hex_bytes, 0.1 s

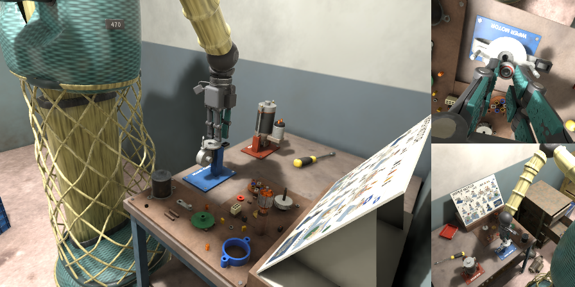R 27 331 762, 1 100 0, 66 -1 75, 20. Base. Camera 490, 3 43 90, 100 -6 0

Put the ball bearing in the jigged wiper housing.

80A7FB80D800800800FFF800800800
